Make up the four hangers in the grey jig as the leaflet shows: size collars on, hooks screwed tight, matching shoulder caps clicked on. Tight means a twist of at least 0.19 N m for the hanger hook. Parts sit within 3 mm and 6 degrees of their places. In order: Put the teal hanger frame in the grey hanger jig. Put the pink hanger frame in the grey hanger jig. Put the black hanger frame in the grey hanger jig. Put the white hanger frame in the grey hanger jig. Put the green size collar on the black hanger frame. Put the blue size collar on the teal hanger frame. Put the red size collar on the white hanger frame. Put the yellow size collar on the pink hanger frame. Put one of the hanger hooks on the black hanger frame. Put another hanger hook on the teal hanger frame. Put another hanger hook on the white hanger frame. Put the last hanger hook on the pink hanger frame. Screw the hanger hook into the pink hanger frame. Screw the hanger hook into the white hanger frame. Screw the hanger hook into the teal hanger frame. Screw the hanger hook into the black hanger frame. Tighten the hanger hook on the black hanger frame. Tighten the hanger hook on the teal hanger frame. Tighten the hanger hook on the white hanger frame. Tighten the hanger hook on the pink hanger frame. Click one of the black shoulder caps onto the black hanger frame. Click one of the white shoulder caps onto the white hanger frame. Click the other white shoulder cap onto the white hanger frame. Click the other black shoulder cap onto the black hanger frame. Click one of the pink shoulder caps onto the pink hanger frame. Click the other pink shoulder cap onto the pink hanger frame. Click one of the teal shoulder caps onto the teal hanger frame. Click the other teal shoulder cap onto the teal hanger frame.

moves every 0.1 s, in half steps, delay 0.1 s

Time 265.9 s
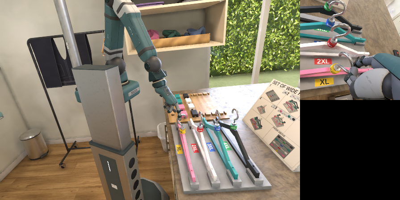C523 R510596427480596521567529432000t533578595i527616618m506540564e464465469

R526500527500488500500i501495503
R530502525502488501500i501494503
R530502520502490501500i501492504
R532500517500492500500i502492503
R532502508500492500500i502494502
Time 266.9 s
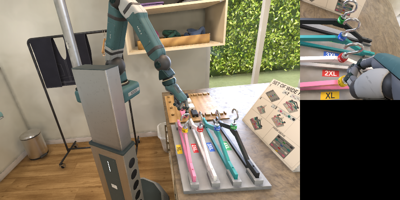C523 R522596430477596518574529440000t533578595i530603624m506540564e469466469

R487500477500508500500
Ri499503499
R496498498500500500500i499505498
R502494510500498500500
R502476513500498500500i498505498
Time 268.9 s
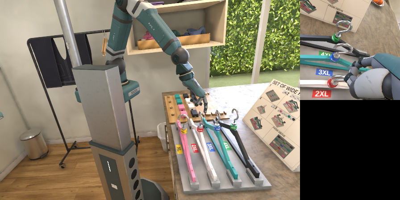C523 R540590424475595518577530444000t533578595i529610621m506540564e476470466

R498530499
R491518491498502499500
R483506484498506499500
R469500486500508500500
R458498494500508500500
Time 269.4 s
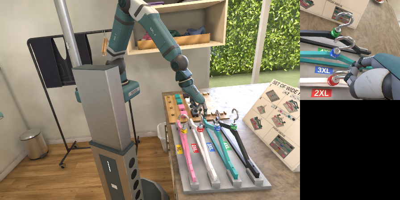C523 R538596422477596518576529442000t533578595i529610621m506540564e479472462

R457500500500506500500
R465500507500504500500
R471500512
R477500517500500500500
R492500523500496500500i498496501
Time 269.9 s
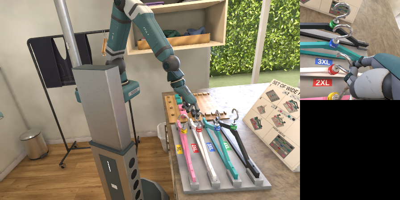C523 R530596423477596519574529439000t533578595i530612620m506540564e474470464

R507498526500494500500
R522500527500490500500i500495502
R531500527500488500500i501496502
R532502526501490503500
R531500518502492501500i502497501
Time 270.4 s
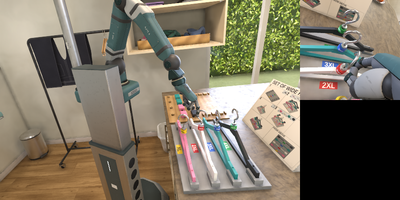C523 R533596429477596517578529444000t533578595i526609622m506540564e475469466

R530500511500494500500i503499500
R534500504500494500500i504501500
R534500495
R532500487
R522500480498500499500i503507497
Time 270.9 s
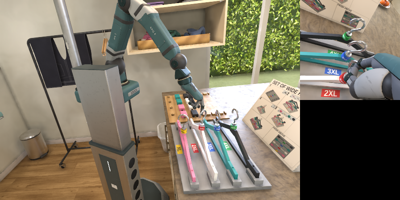C523 R540596430475595517580530447000t533578595i529603624m506540564e479471466

R508500475500504500500i501506497
R487500473500508500500i499503499
R474498473500510500500i499503499
R469498473498510499500i498503499
R469500477500508500500i497503499
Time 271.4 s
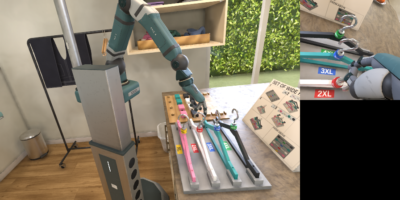C523 R539596424476596518577530443000t533578595i532609622m506540564e479472463

R470500484500508500500
R469500490500506500500i496501500
R467500499500504500500
R469500507i496499500
R475500514
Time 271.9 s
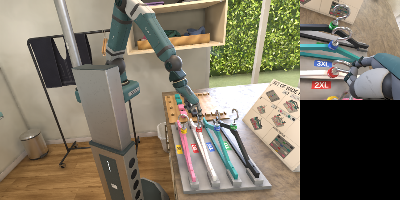C523 R532596422477596518574529440000t533578595i529614620m506540564e476470463

R481500519i498497501
R497500523500496500500i499496502
R513498527500492500500i500495502
R525500529500490500500i500494502
R531502527500490500500i501493502
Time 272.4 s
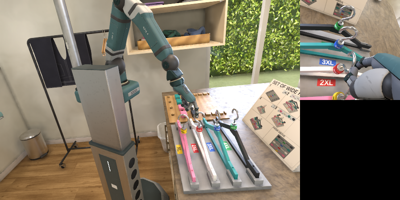C523 R531595427477596518576529442000t533578595i525613620m506540564e474469466

R531502523500490500500
R532500517500492500500i502495502
R534500509500494500500i503499501
R533500501500494500500
R533500493i504503499
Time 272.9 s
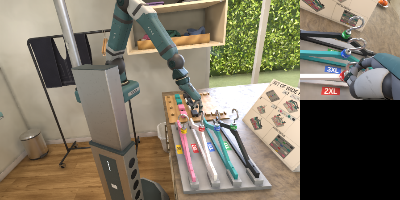C523 R538596431476596516579529447000t533578595i525603623m506540564e477470466

R528500485500500500500i504502499
R517500477500502500500i504506498
R500500473500506500500i502504499
R483500473500508500500i500505498
R472498472500510500500i500505498
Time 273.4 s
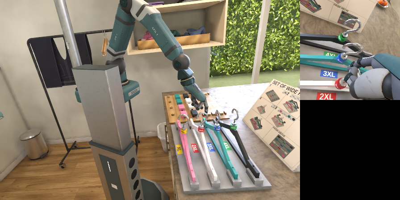C523 R541596426476596517579529445000t533578595i532606622m506540564e480472464

R468500474500510500500i499506498
R469500477500508500500
R469500486500506500500i498503499
R467500494500506500500i497501500
R470500502i496499501
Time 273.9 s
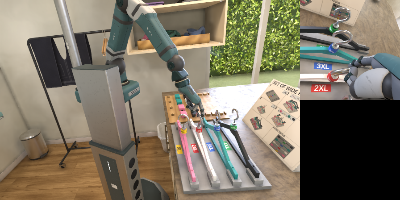C523 R534596422477596518575529440000t533578595i532613620m506540564e477471463

R473500508i495498501
R483500507i495496502
Ri496494502
R497500501i498495502
R497500501i499494502
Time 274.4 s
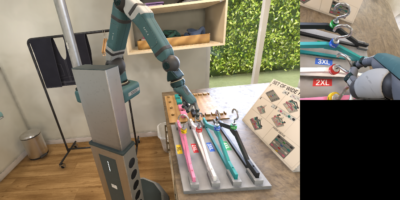C523 R530596423477596518574529439000t533578595i527613620m506540564e474470464

Ri500495502
Ri500494502
R496500503i500494502
R494500512
R493500521500498500500i500495502
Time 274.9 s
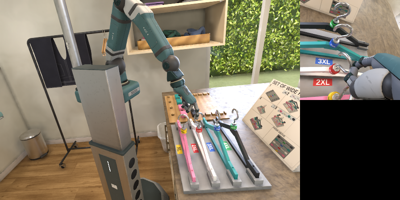C523 R530596423477596519574529439000t533578595i528611621m506540564e474469464

R507498526500494500500
R522498527500490500500i501495502
R529500526500488500500
R530502525500490500500i503497501
R531500518500492500500i503500500
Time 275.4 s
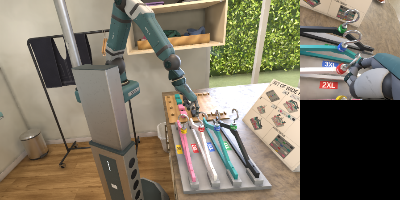C523 R533596429476596517578529444000t533578595i527606623m506540564e475469466

R532500512500494500500i503501500
R534500504500494500500
R532500494
R527500487
R519500481500502500500
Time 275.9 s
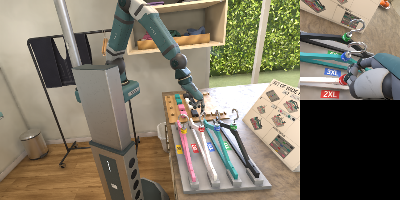C523 R540596430476596516580529447000t533578595i529603624m506540564e479471466

R504500475500506500500i500504498
R490500472500508500500i499505498
R476500472500508500500i499505498
R468500474500510500500i499508497
R467500476500510500500i498508497
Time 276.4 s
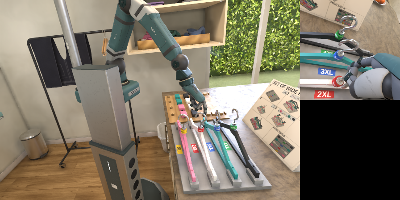C523 R539596424476596517577529444000t533578595i530607622m506540564e479472464

R468500483500508500500
R469500490500506500500i497503499
R468500497i496501500
R469500507500502500500
R473500513
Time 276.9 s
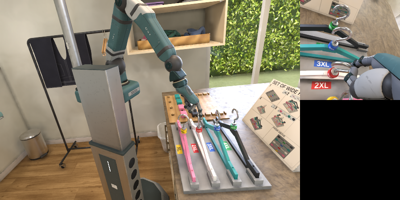C523 R532596422477596518574529440000t533578595i529616619m506540564e476470463

R481500519i498496502
R494500524500496500500i499494502
R513500527500492500500i500493502
R526500527500490500500i500493502
R531500527502490501500i501495502
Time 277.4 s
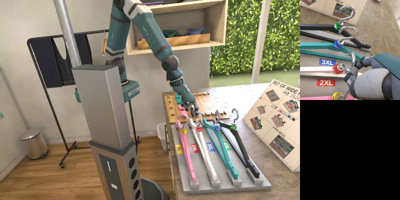C523 R531596427477596517576528442000t533578595i525613620m506540564e474469466

R530502525501490503500
R532502517500490500500i502497502
R534502509500492500500i503497501
R536500501
R533500493i504502499
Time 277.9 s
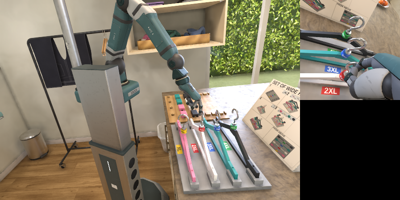C523 R538596430476596516579529447000t533578595i525605623m506540564e477470466

R528500485i505504499
R518500478500502500500i504506499
R500500473500506500500i503506498
R486500475500508500500i500504498
R486500484i499503499
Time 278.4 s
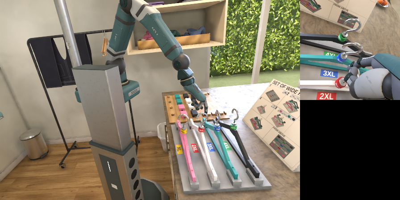C523 R541596426476596517578530445000t533578595i532608622m506540564e480472464

R494498495i499503499
R502494505500498500500i499504499
R504484513500496500500i498503499
R503458511i497501500
R500444504i498499500
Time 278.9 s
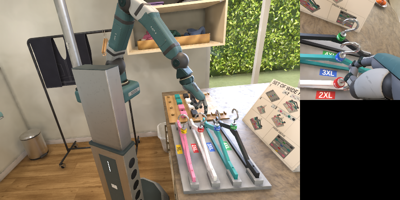C523 R541594427476596517579529446000t533578595i531612621m506540564e479471465

R499460502
Ri500499500
R502500501
hold
R502500501
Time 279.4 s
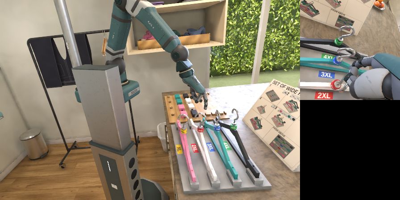C523 R541587427476596517579529446000t533578595i529610621m506540564e475468468

R513500498500498500500
R529500492500496500500
R551500488500496500500
R567500483500494500500
R576504483500494500500
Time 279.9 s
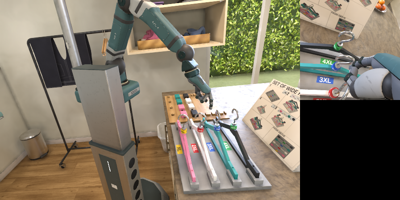C523 R548587425475596516580530448000t533578595i529610621m506540564e478470466

R571512485498494499500
R546530490
R518542496
R503540499
R498528499
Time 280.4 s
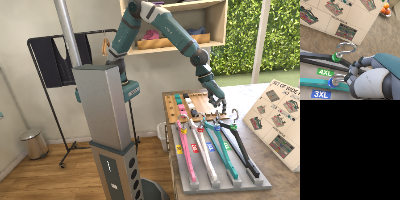C523 R560594423475596515582530451000t533578595i529610621m506540564e490479461

R491514491500504500500
R481504485500506500500
R464498486500506500500
R455498492500506500500
R459500501500506500500
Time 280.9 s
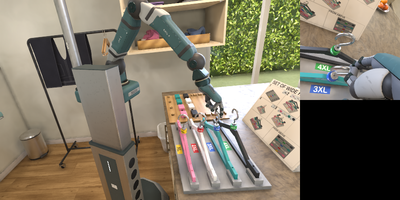C523 R555596420475596516580529448000t533578595i529610621m506540564e489478460

R466500509i499498501
R475500514500500500500
R481500519500498500500i498496502
R496500525500496500500i498495502
R511500526500492500500i499494502
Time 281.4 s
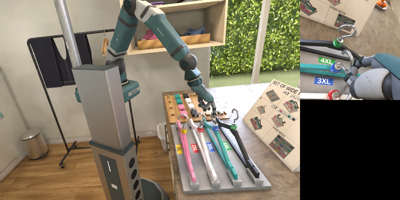C523 R549596423476596516579529447000t533578595i528613620m506540564e484475462

R525500529500490500500
R533500528500490500500i502496502
R533502524502492501500
R531500518502494501500i503498501
R531500510500494500500
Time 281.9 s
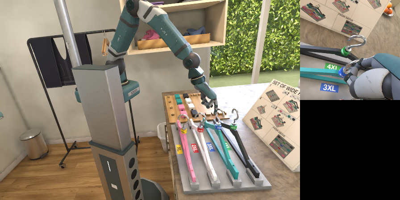C523 R554596429475596515582529452000t533578595i526607623m506540564e487476464

R533500501i504501499
R533500493i504503498
R528500485i503505498
R517498477500502500500i501507497
R500500473500504500500
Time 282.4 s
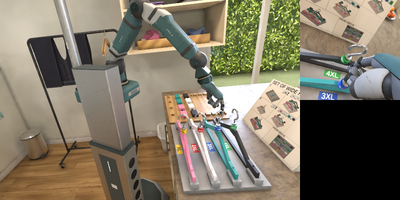C523 R561596428474596514584529453000t533578595i531606622m506540564e491479463

R484498471500508500500i499504499
R472500472500508500500
R468500474500508500500i498502500
R468500479500508500500i497502499
R469500486500508500500
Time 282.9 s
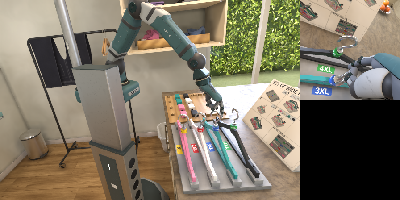C523 R557596422475596516581529449000t533578595i532611621m506540564e489478460

R468500492i496499500
R468498501i496498501
R471498508500502500500i496498501
R476500517
R484500521500498500500i498497502
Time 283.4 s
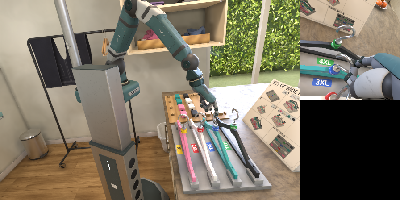C523 R550596422476596517579529446000t533578595i528614619m506540564e485476461

R502500526500494500500i499496502
R519500528500492500500i500494502
R528500528500492500500i500494502
R531502527500490500500i501494502
R531502523500492500500i501496502
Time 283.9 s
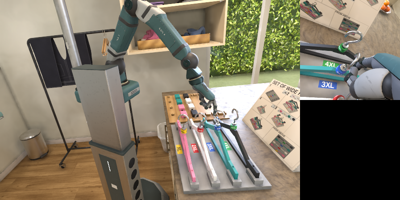C523 R552596427476596515582529450000t533578595i525610621m506540564e485475463

R532500517502492501500i502498501
R533500506i503500500
R533500497500496500500i503501500
R531500489i504502499
R524500483500500500500i504503499
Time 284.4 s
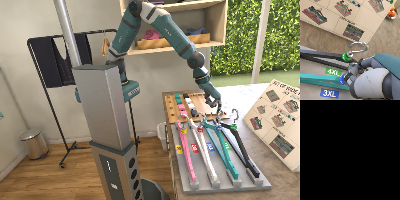C523 R559596429474596514584529454000t533578595i526603624m506540564e489477463

R510500476500504500500
R495500470500506500500i502505498
R480498469500508500500i500506498
R469500473500508500500i500507498
R467500476500508500500i499507498
